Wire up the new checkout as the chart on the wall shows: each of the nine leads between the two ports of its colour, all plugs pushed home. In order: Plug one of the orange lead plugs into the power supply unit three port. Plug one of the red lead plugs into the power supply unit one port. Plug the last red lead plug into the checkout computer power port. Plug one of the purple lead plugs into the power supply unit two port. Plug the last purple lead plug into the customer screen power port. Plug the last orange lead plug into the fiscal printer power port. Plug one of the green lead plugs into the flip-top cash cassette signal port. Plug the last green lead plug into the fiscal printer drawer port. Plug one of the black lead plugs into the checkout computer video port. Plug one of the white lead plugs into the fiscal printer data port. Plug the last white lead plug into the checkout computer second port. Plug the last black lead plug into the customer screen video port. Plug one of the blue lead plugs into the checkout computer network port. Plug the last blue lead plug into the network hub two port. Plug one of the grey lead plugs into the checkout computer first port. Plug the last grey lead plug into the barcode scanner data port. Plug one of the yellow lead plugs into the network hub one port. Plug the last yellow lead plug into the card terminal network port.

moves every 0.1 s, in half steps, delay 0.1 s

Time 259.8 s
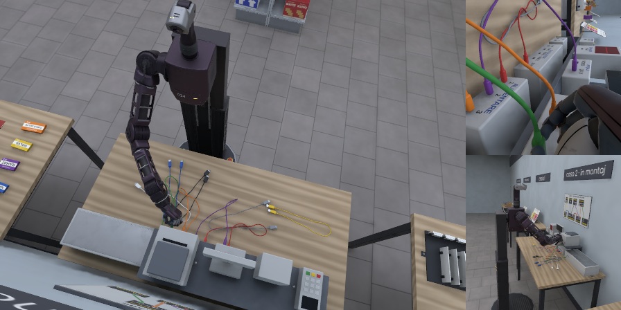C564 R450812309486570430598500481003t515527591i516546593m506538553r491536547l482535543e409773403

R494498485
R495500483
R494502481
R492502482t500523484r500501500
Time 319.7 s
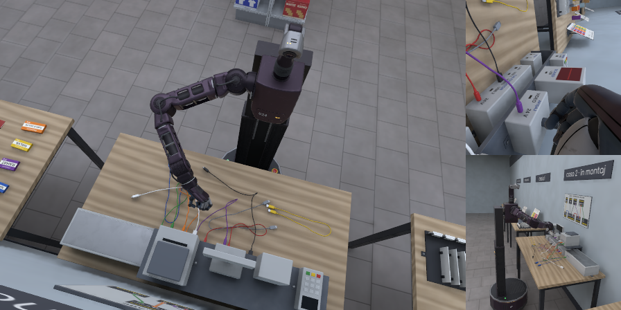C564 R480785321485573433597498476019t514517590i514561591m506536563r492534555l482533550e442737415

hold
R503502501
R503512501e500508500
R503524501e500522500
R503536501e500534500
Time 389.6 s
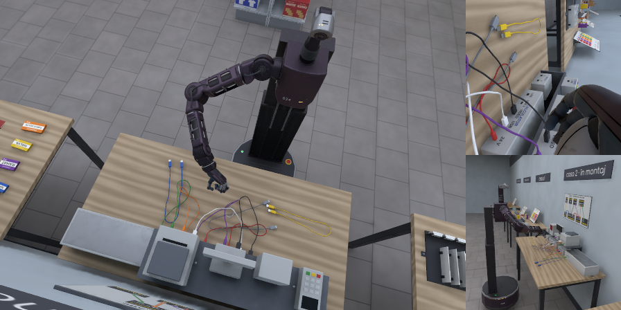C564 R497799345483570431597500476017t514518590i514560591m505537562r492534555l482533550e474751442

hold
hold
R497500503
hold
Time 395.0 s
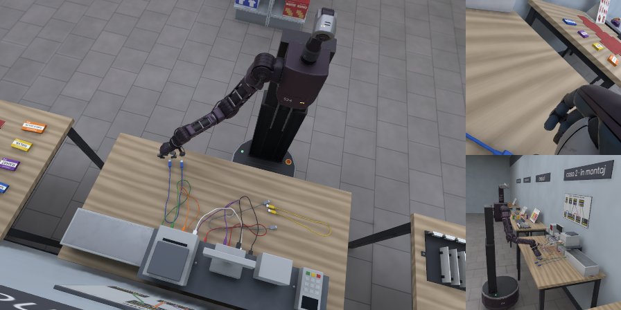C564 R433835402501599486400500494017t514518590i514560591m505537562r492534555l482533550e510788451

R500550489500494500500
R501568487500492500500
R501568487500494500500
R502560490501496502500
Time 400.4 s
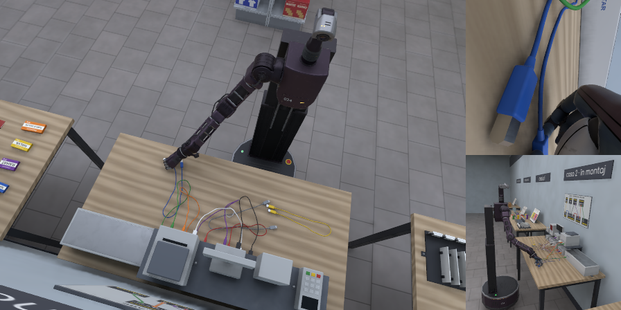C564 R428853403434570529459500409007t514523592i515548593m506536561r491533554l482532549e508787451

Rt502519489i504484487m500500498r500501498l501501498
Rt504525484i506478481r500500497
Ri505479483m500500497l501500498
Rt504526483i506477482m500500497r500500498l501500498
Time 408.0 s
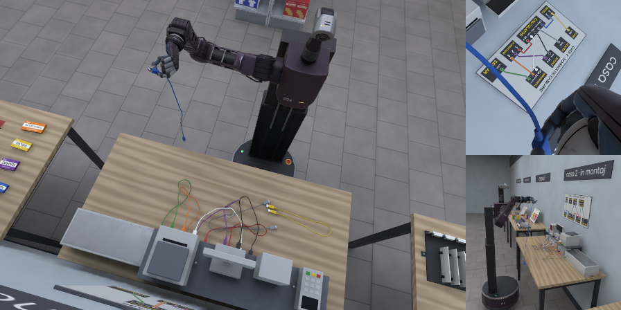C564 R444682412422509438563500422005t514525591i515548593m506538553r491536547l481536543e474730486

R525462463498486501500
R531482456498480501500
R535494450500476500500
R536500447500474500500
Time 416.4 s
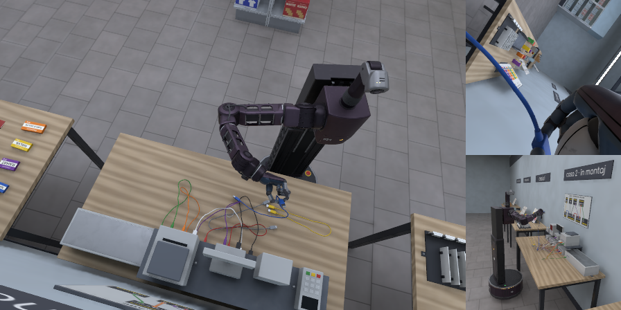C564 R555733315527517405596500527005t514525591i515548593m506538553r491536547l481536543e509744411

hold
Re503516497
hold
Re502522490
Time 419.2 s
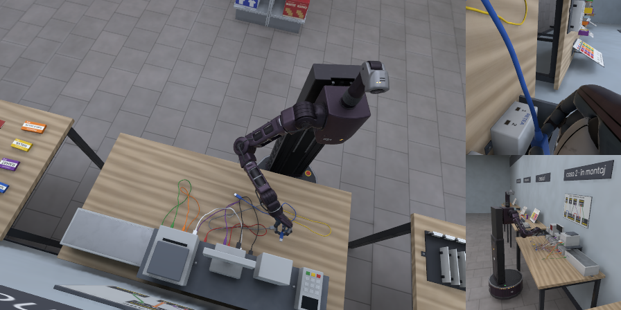C564 R571827296485566426598499480005t516525592i515548592m506538553r491536547l481536543e533792395

R484582437514512498500
R486562447509508500500
R490536467503504501500
R495514485
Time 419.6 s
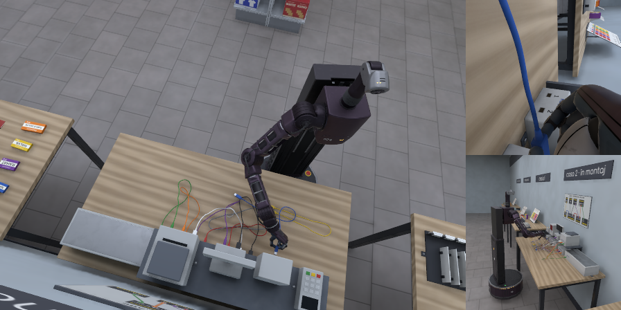C564 R569838287482570430597500475005t516525592i515548592m506538553r491536547l481536543e540795385

R499502498
Rt502520486i505480485m500500499r500501499
Rt501516490i504484489m500501498l500500499
Rt500512493i503487492m500501499
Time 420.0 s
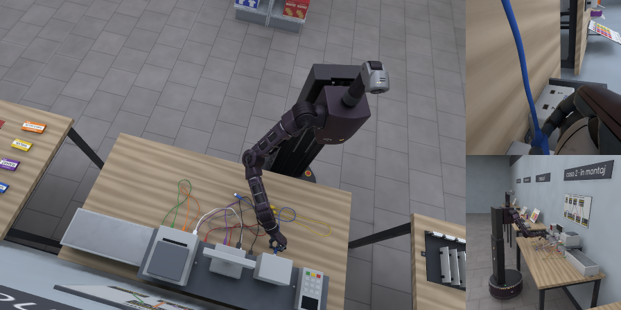C564 R569839287482569430597500475005t516525592i515548593m506538552r491537547l481536542e540796385

Rl501500500
Rm500500501
R501498502
hold
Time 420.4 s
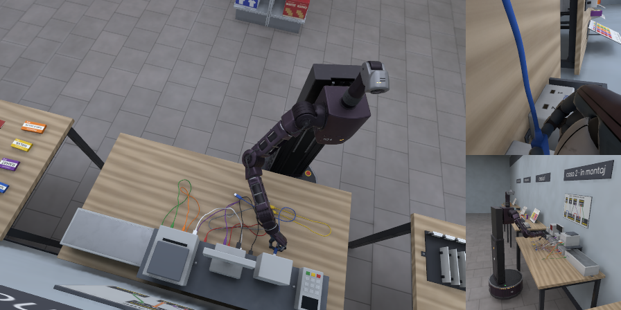C564 R568838287482569430597500475006t515525592i515548593m506538552r491537546l482536542e540796385

hold
hold
R500516496503498501500
R500532491504494500500
R500542485506490499500
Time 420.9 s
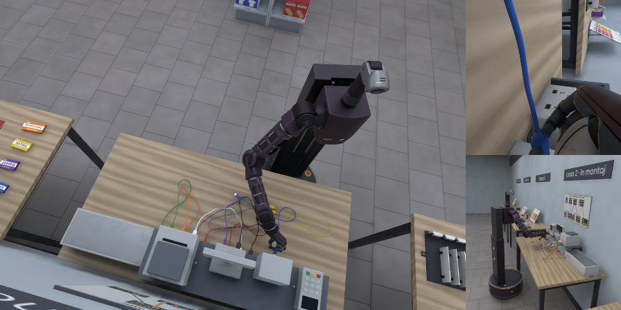C564 R568843286484571431597501477006t515525591i515548593m506538552r491537546l482536542e541796383

R499540483505490502500
R498528479505492502500
R498514479t500514492i503486491r500499500
R497504484t500513493i503487492
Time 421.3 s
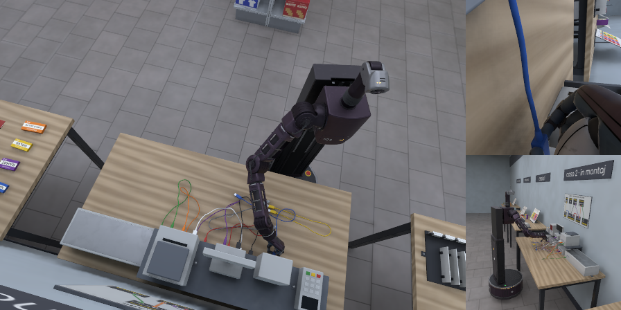C564 R568848282486573433598502482006t515525591i515548593m506538552r491537546l482536542e546796377

R500500489
R499498492
R499498492
R498498494
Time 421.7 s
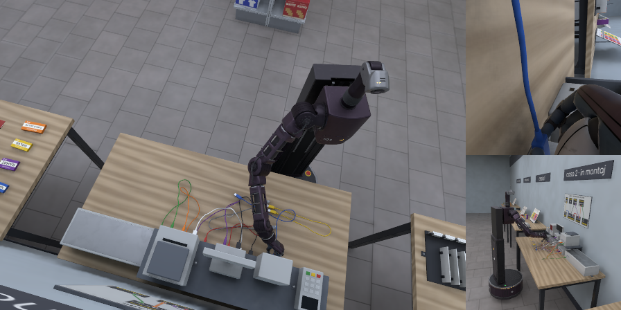C564 R567848280486573433598502482006t515525591i515548593m506538552r491536547l482536542e547795375

R497496493t501514492i503486491
R497496493t501516490i504484489
R496498491t501519489i504482487
Rt501521487i504480485
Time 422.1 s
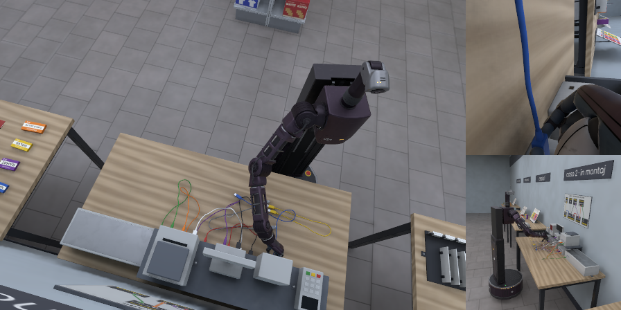C564 R567848279486573433598502482006t515525591i515548592m506538552r491536547l482536542e548795374

Rt502523485i505478483
Rt502525483i505477480
Ri505477480
hold
R500498496
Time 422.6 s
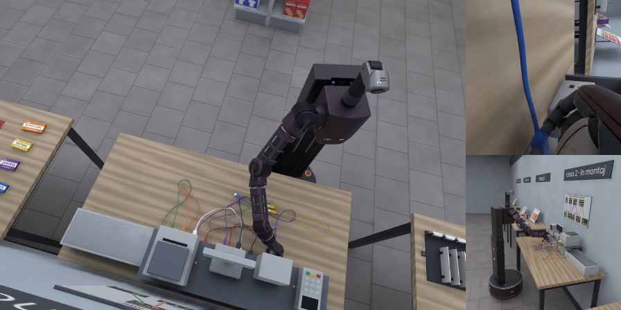C564 R567848279486573433598502482005t515525591i516548593m506538552r491536547l482536542e548795373

R499496492
R497496488
R496496486
R495496485
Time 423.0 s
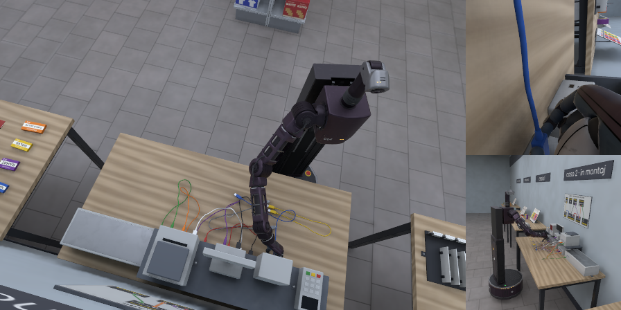C564 R566848278487573433598502482005t516526591i516548592m506538552r491536547l482536542e548795372

R497496482
R496498480
R493498479
hold
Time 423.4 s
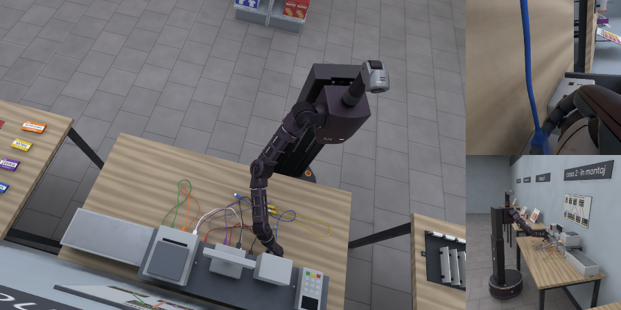C564 R566848277487573433598502482005t516526591i516548592m506538552r491536547l482536542e549794371

R495496485
hold
hold
R498498494t501519488i504481486
R502498504t500507497i501492496
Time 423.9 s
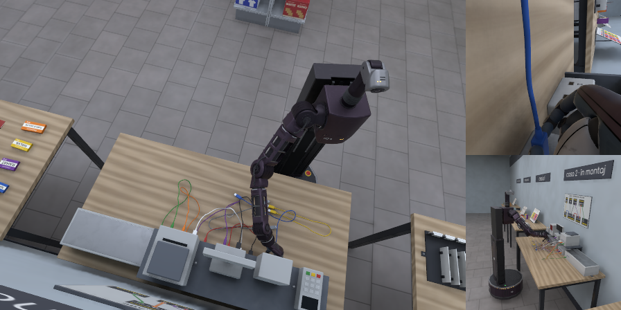C564 R566848277487573433598502482005t516526591i516548592m506538552r491536547l482536542e549794371

R502500506t500499500i500501500
Rt500497500i500503500
Rt501494500i500505500
R502494506t499489499i499513499m500499504r500499504l500499503
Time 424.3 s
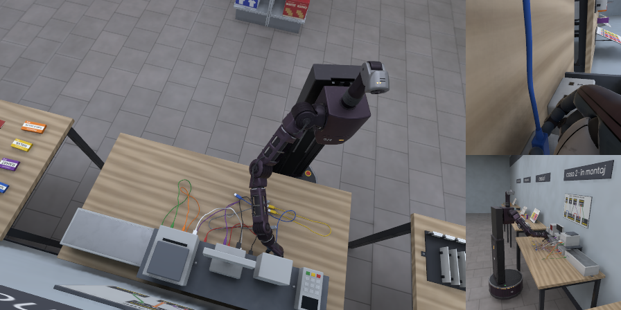C564 R566848277486573433598502482009t516523591i516551593m506538552r491536547l482536542e548795372

R504470520t498494499i498512499m500499505r500499503l501497503
R507444541501502497500t498498499i499507499m500498507r500498506l500499503
R509418555503508486500t499502500m500499506r500499503l501498503
R507402556505514472500i500499500l500499504
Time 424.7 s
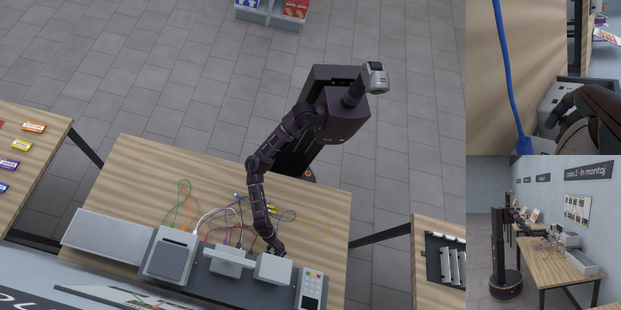C564 R567838284487574434598499479019t514517590i514561591m506536559r492534552l482534546e540793380

R501390548507520460500m500500503r500500502
R495386539509526455500l500500502
R491388530511530454500i500499500
R488392527513532455500r500500502l501500501
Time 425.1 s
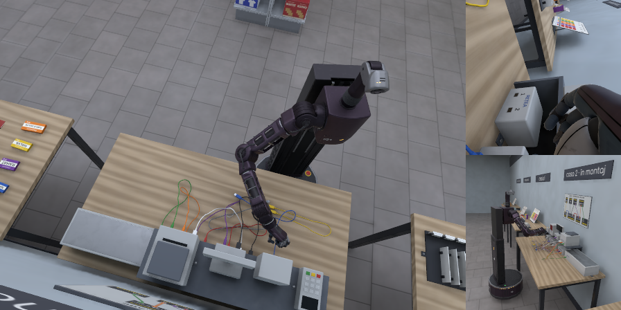C564 R566817292498579439589474463018t514518591i514561592m506536562r492534554l482532549e530787390

R480404535515534454500
R472416547518536455500
R463436560521538458500
R456456569523538462500e470470576
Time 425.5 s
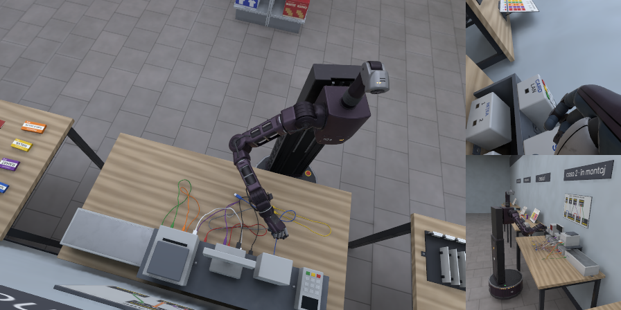C564 R561800301508585448566456439017t514518591i514560592m506536562r492534555l482532550e522781400

R452476575524540464500e483482586
R449490579525542467500e495494589
R449498579527544471500e509504586
R447502579530546474500e518512582
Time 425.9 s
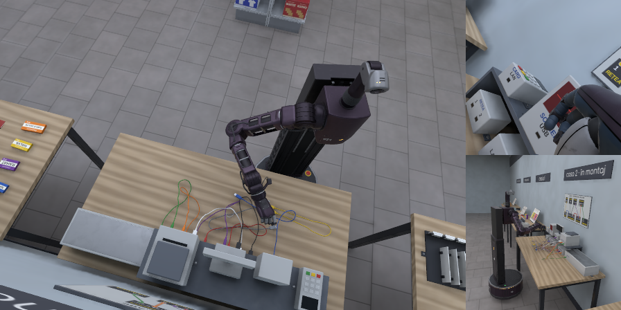C564 R551797317516590459535456417017t514518591i514560592m506536562r492534555l482532550e521779417

R445504580529548477500
R445506580531548480500
R444508583530550485500
R444516583529550487500
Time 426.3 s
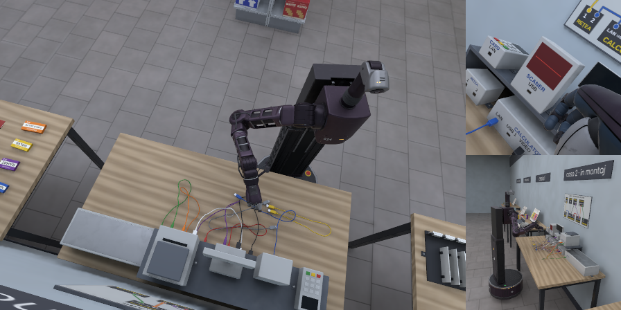C564 R540797333518594472500472404017t514518591i514560592m506536562r492534555l482532550e526782432

R448536581528550490500
R452558575529550492500
R461584561527550497500
R470604546524548500500
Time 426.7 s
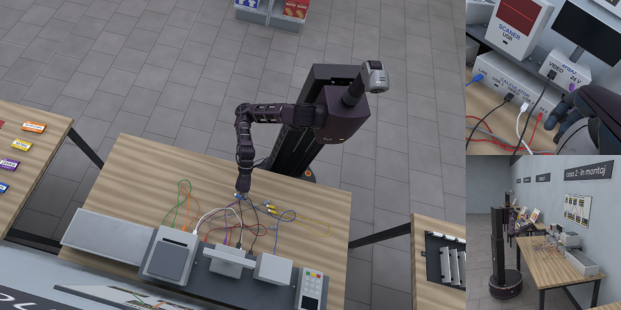C564 R530808348516597483465490407017t514518591i514560592m506536562r492534555l482532550e534785442

R479614533520542502500
R487612525516536502500
R490596517512524503500
R495574513507514501500
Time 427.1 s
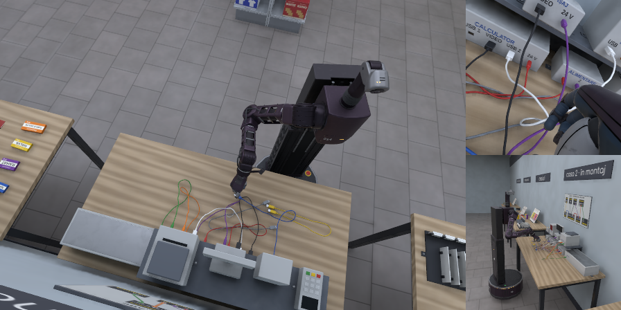C564 R527829354512599491444499417017t514518591i514560592m506536562r492534555l482532550e544794444

R497542508
hold
R502502499501500502500
R502500499
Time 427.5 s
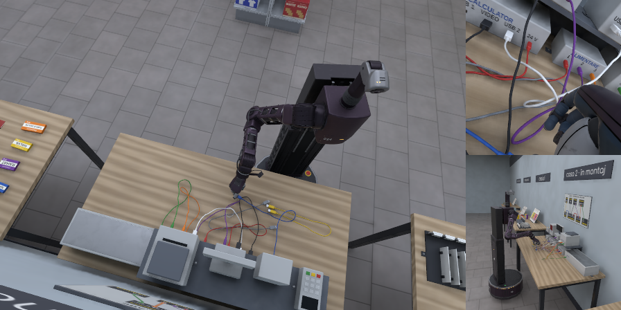C564 R526834355512599492442500419017t514518591i514560592m506536562r492534555l482532550e547795444

hold
R504512498t500502499i500498499
R507532497t500508498i501492498m500500498r500500499l500501499
R509550496500502500500t500503499i500497499m499500500r500499500l500501500
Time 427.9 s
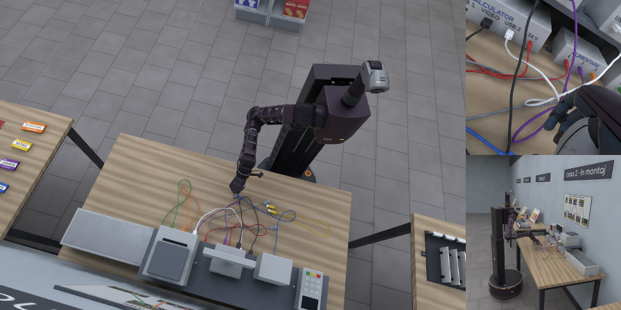C564 R526837355511599492442500419014t514520590i514558591m506536562r492534555l482532550e548796444

R509558496500504500500t500509497i501492497m500500498r500500498l500501499
R509554496t500498501i500503501m500500501r500500501l500500501
R506546498
R504530498
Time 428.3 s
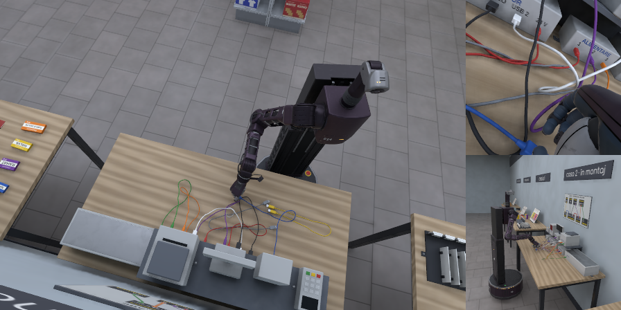C564 R528848355511599492440500420010t514523590i515556591m505536561r492534555l482533550e553800443

hold
hold
R502500499
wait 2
R501502497
R501506497
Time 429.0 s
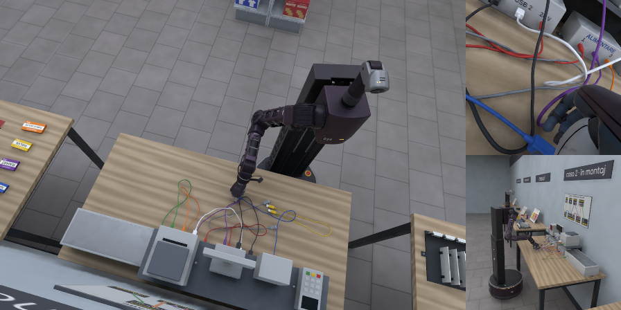C564 R528850355511599492440500420013t514521590i515558591m505536562r492534556l482533550e553801442

R502508499
R502508499
R500508500
R502508499
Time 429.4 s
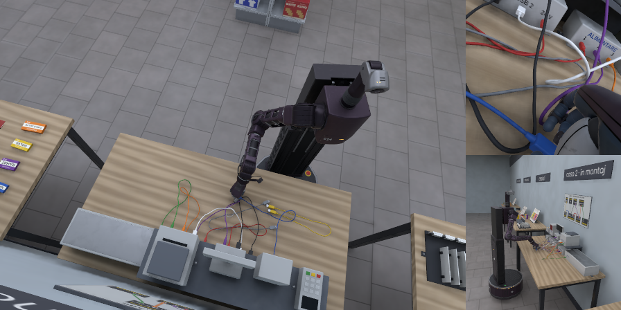C564 R528851355511599492440500420013t514521590i515558591m505536562r492534556l482533550e554801442

R502508499
R502506499
hold
R502502499
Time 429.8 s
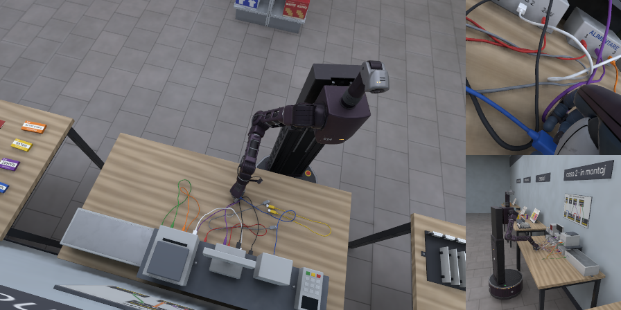C564 R528853355511599492440500420013t514521590i515558591m505536562r492534556l482533550e554801442

hold
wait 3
R499500498
R497500497
hold
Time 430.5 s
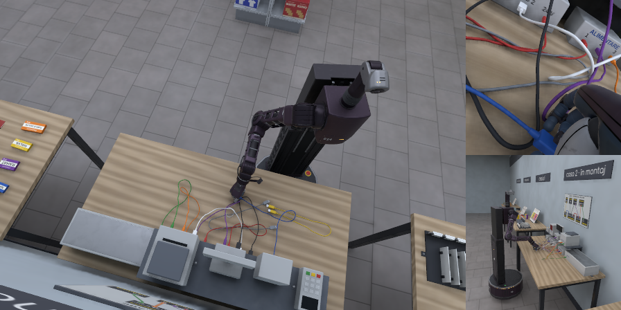C564 R527853355511599492440500420013t514521590i515558591m505536562r492534556l482533550e554801442

hold
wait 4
R503500497
hold
hold
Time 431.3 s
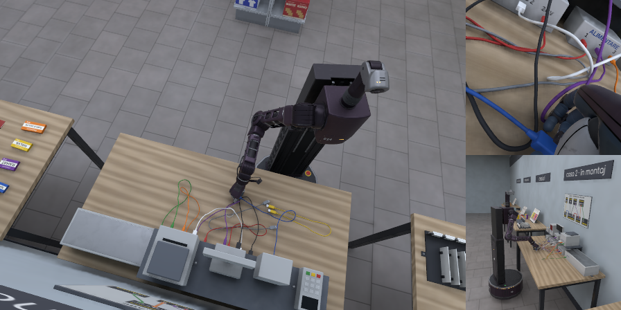C564 R527853354511599492440500420013t514521590i515558591m505536562r492534556l482533550e554801441

hold
Rt500505500i500496500
hold
Ri500496500
Ri500496500
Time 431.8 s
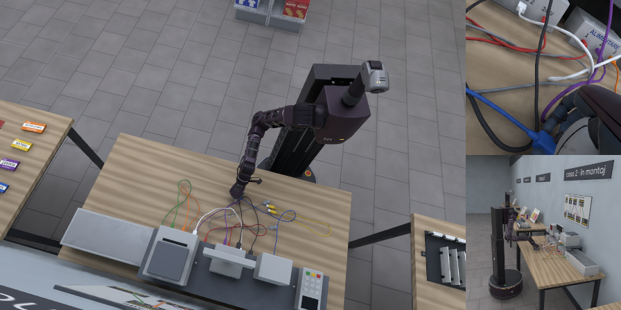C564 R527853354511599492440500420007t514525590i515554591m505536562r492534556l482533550e554801441

Ri500496500
Rt500497500i500496500
Ri500499500
Rt500502499i500498499r500500499l500500499
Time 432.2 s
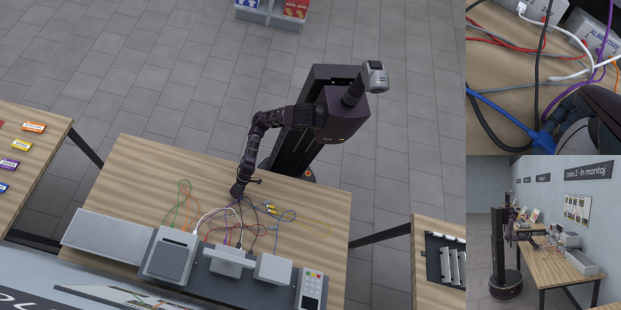C564 R527853354511599492440500420007t514524591i515551592m505536562r492534556l482533550e554801441

Rt501506498i501496498m500500498r500500497l500500498
Rt501508497i501494497m500500497l501500498
Rl501500498
Rm500500497r500500498l501500498
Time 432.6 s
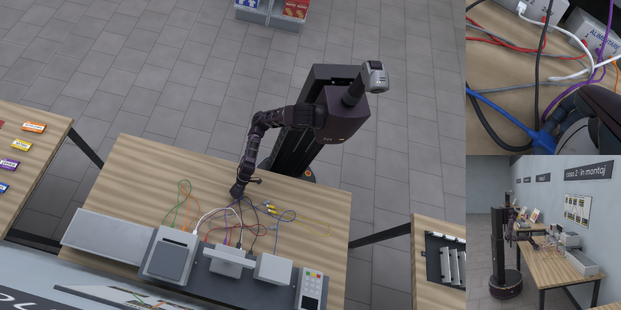C564 R527853354511599492440500420004t515526590i515550591m505536559r492534553l482533548e554801441

R500500504502494506500i501494498m500500497r500500498
R495500513508480514500r500500498l500500498
R491498524512464523500i501494497m500500497r500500498l500500498
R487498532515452530500
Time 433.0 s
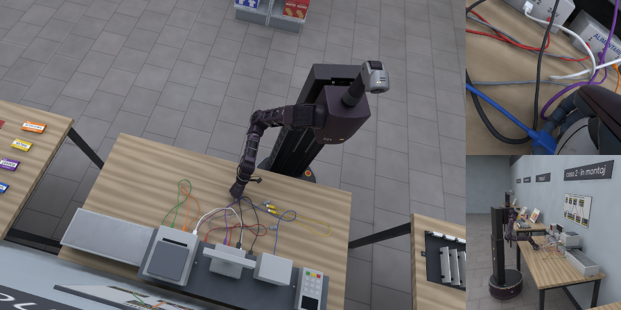C564 R526853357504600497451499413004t515526590i515550591m505536556r492534551l482533546e550798443

R486500534514444538500m500500498r500500498l500500498
R486500534514438542500
R487500532508436544500t500507498i501493497m500501498r500501498l500501498
R488500527505436546500
